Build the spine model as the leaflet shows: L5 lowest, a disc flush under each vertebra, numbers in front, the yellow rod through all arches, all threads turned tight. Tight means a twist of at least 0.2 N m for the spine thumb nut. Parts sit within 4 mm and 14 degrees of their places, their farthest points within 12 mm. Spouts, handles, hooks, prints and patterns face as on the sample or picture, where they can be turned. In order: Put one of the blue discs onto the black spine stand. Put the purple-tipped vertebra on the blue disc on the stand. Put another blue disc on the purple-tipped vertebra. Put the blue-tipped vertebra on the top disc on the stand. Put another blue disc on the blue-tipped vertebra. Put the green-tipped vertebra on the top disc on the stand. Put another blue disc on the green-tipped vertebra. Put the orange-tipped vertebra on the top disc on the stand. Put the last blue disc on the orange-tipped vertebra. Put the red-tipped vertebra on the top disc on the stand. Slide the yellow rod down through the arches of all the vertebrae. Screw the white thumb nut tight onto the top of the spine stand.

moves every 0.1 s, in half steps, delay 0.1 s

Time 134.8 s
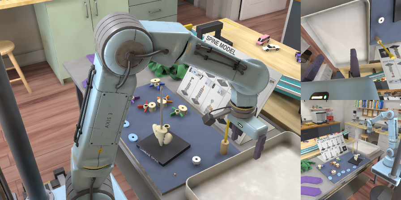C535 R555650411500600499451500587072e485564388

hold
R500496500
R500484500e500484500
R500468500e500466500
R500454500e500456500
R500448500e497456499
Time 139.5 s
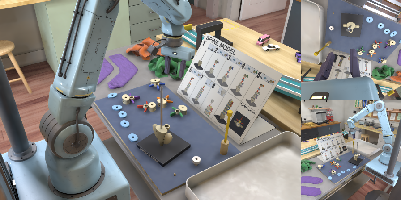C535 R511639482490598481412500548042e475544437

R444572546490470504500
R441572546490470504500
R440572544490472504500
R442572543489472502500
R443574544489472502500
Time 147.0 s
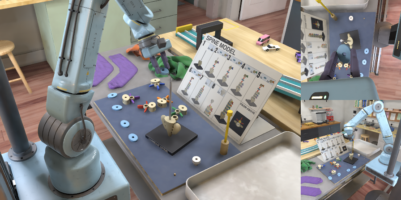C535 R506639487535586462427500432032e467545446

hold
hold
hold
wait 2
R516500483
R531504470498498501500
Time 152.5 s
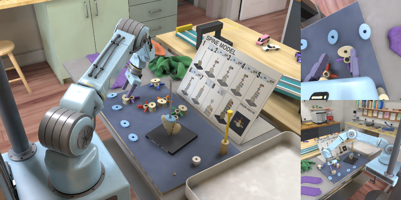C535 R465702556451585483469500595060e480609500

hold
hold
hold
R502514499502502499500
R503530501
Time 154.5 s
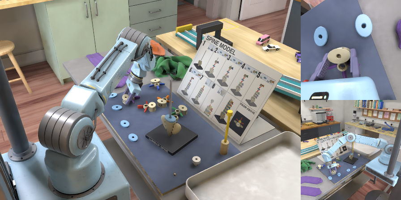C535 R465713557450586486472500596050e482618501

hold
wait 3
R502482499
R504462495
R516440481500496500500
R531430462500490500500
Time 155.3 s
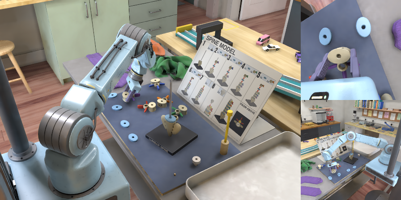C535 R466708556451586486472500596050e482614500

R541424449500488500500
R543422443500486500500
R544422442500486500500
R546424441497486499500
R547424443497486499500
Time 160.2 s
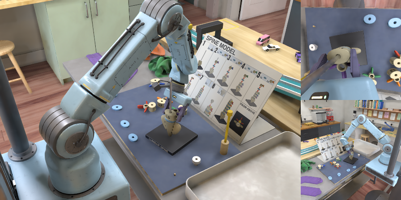C535 R510686489463586463429500570061e505578463

R498500504
R501490509
R508472514
R512454528500502500500
R509438549
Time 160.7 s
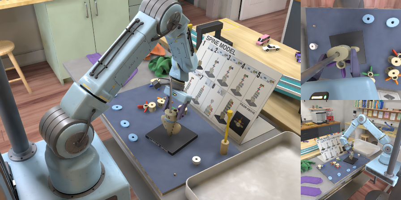C535 R510683491464586463429500570061e505577463

R490444567500504500500
R461466578500506500500
R436500568501508502500
R421528546501510502500
R420548514500512500500
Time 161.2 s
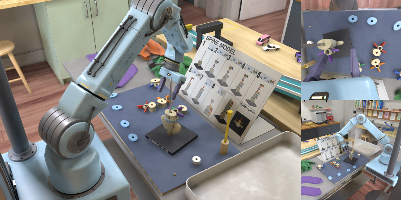C535 R504673507462586465432500574061e498576469

R422562484500512500500e496508512
R434570461500510500500
R442572447500510500500
R445570445500508500500
R448568443500508500500
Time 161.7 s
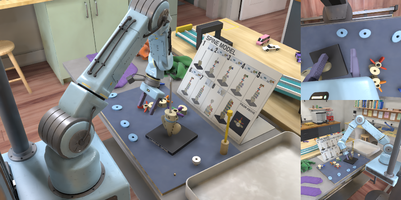C535 R484690502458586469440500580061e497579473

R458558451500506500500
R469542465500504500500
R481524481
R493510493500502500500
hold
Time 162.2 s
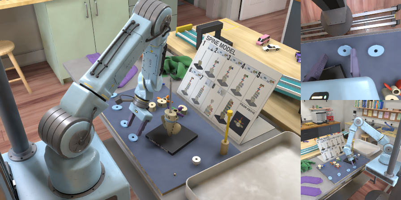C535 R474703491457585471444499583061e499584475

hold
hold
hold
R503522501500506500494
R504542502500514500500
R503548501500512500500
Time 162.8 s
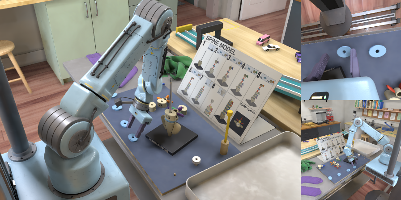C535 R474707491456586473447500585055e500585476

R500540500
R500524500
hold
hold
hold
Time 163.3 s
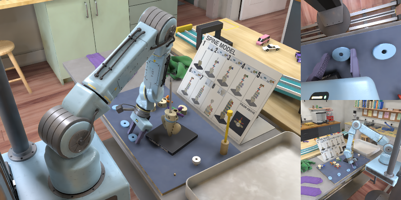C535 R474714491455586475451499587055e503593478

hold
R500500500500500500460
R500500500500500500460
R500500500500500500460
R500500500500500500460
R500500500500500500490
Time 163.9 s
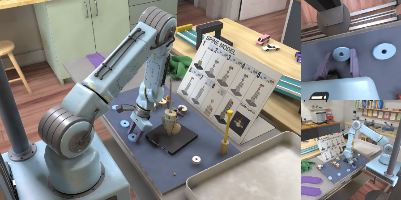C535 R474714491455586475451499587046e503593478

R500500500500500500490
R500500500500500500490
hold
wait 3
R500480500
R502456503
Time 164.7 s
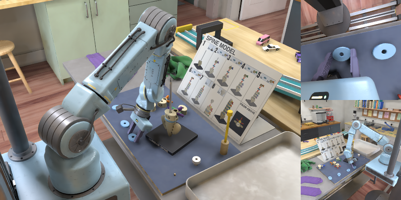C535 R474713491455586475451500587046e503593478

R506434510500498500500
R510418517500496500500
R516406523500494500500
R517404525500492500500
R518402526500492500500
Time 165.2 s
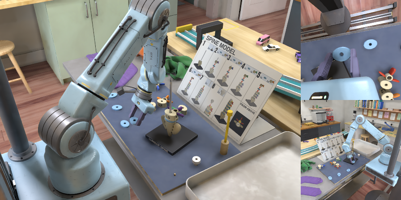C535 R477692495456586474448500585046e497578472

R518402526500494500500
R524404523498492501500
R527406521499492503500
R533406520501492502500
R539404514500492500500
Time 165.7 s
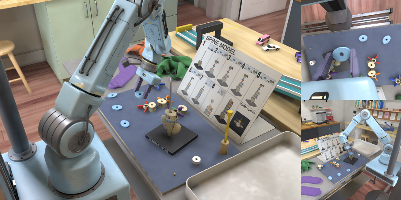C535 R484666502458586470442500581046e490565463

R547410508500490500500
R557416500500490500500
R566428490498490501500
R577440481498490501500
R583462470500490500500
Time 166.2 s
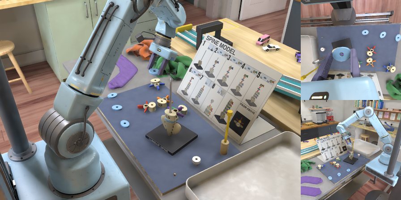C535 R499643502461586467435500576046e488558456

R583478463500492500500
R566492466500494500500e531508481
R542500477
R519502488
R505500497
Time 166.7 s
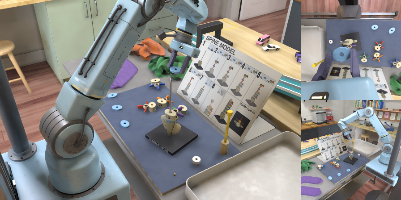C535 R516639494463586465431500572046e494560451

hold
R500500500
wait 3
R487502487
R475506475
R473508475
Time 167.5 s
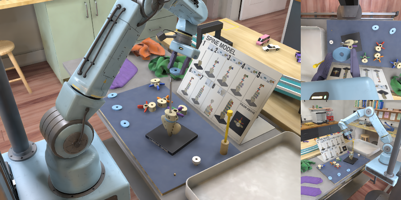C535 R514640492463586465431500572046e494559450

R481512481
R491514489
R498518497
R500530500
R500544500
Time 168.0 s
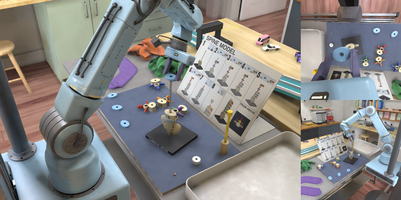C535 R511644489463586465431500572046e492557448

R500566500
R501586502
R501598502
R500596500
R500588500
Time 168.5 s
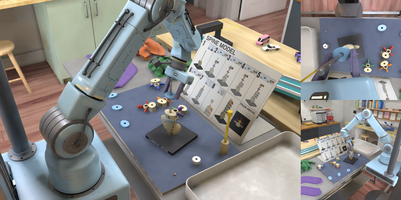C535 R510665489462586464431500572046e499565454

R501576502
R500554500
R500530500
R500512500
hold
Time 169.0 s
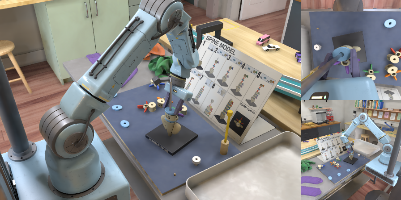C535 R510680489463586465431500572046e505574459

hold
R500500500500500500511
hold
hold
hold
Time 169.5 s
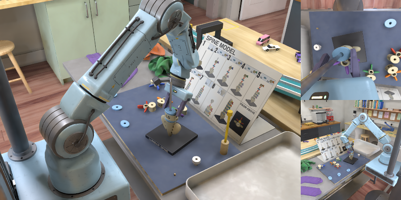C535 R510680489463586465431500572057e505574460

hold
R498500504
R505496511
R518490522
R531482539500504500500
R540476562500512500500
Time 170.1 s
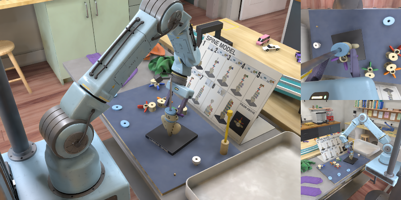C535 R513679492462586465431500573057e505575460

R531482582500526500500
R511498594501544502500
R497512603501556502500
R493522603500562500500
R491528604500564500500
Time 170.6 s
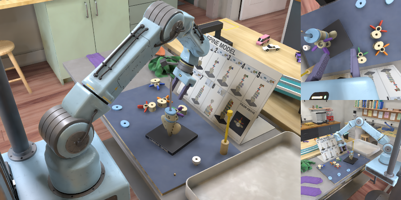C535 R517677516452586480461500592057e507585468

R491532604502566499500e503546531
R491534604502566499500
R492532601502566499500
R492532599500566500500
R491532597501566502500
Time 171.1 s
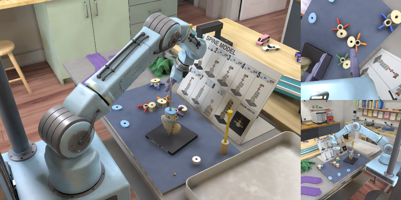C535 R515686544450586511521500598057e506597478

R491534597503566501500
R489534593502566499500
R488534592502568499500
R488534592500568500500
R488532587500566500500
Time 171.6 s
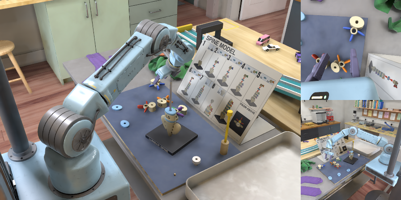C535 R512695570466586538574500567057e498606489

R486530584502564499500
R487526571502554499500
R490520553500538500500
R494512529500524500500
R499504510
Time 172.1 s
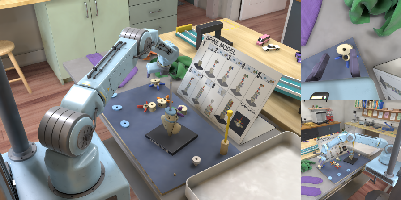C535 R509702588486586549596500527057e484616500

hold
hold
R500500500
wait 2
R503516501
R503532501
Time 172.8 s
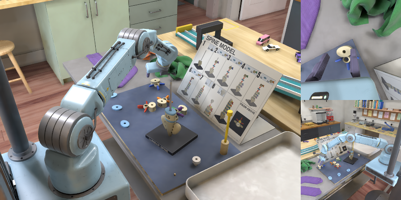C535 R509702589488586550597500524057e483617501

R503542501
R500540500
R500534500
R500528500
R500516500
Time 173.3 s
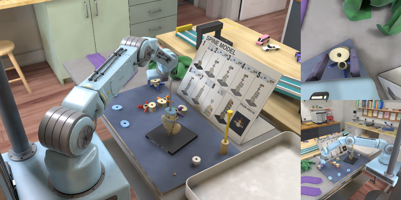C535 R509712589488586550597500524057e484625501

hold
hold
hold
R500500500499500498460
R500500500499500498460
R498498501500500500460
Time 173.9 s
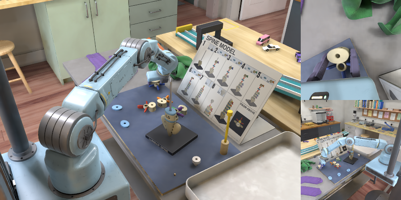C535 R509714589488586549597499524050e484626502

R500498500500500500490
R500500500500500500490
R500500500500500500490
hold
hold
hold
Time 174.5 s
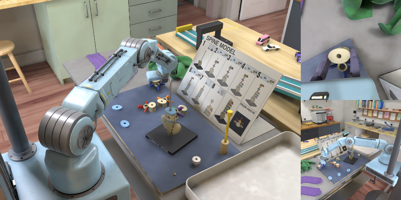C535 R509714589488586549597499524048e484626502

hold
R501482497500498500500
R500460493500494500500
R505440474500480500500
R507432451500464500500
R510428433500452500500
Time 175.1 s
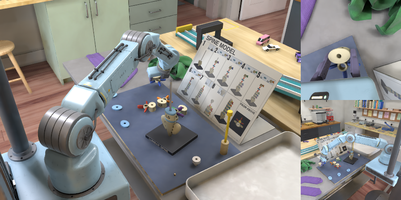C535 R509704585483586548594499534048e486619500

R510428424498446501500
R507428420498444501500
R507428420499444503500
R506430419498444501500
R506430419500444500500
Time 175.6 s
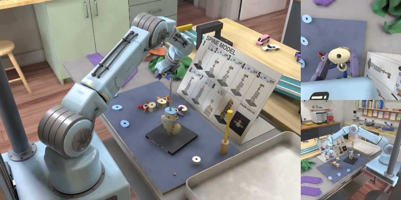C535 R512685565462586534566499575048e497600487

R504428418500444500500
R504430418498444501500
R503430416498444501500e515456456
R504430415498444501500
R503430414498444501500
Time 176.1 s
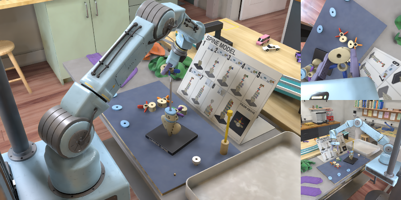C535 R513666542450586511519499598048e501586475

R502432415498446501500
R502434412498446501500
R504436411498446501500
R506440410498446501500
R506444407499446498500
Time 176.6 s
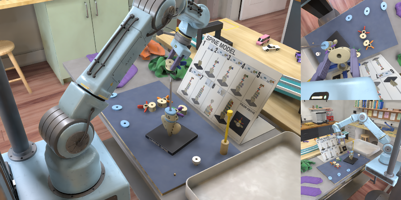C535 R514648519451586485469499595048e501573464

R507454404499446498500
R505468408498450501500
R507486428498462501500
R506496449498474501500
R503502475
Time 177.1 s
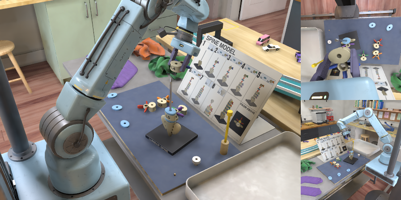C535 R516639497462586466433500574048e496561452

hold
hold
R500500500
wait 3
R486502485500498500500
R471504471
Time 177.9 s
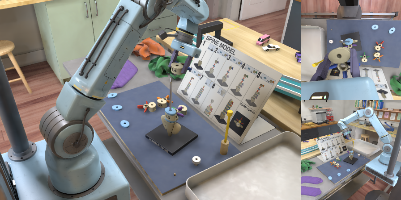C535 R516639494462585464431500572048e496560451

R471506471499498498500
R481512481
R492518491500498500500
R498524497
R500546500
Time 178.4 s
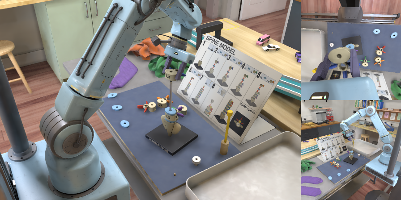C535 R510643489463586463429500571048e493557447

R501570502
R501590502
R500602500e541546524
R502602499
R502592499
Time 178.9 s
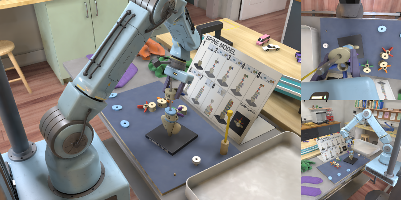C535 R510665489463585463429500571048e500565453

R500566500
R500538500
R500516500
hold
hold
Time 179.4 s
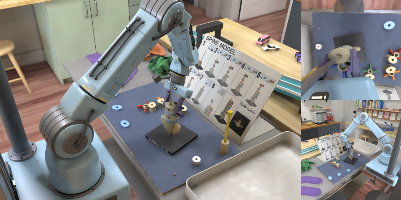C535 R510677489463585463429500571048e506573458

R500502500500500500511
hold
hold
hold
hold
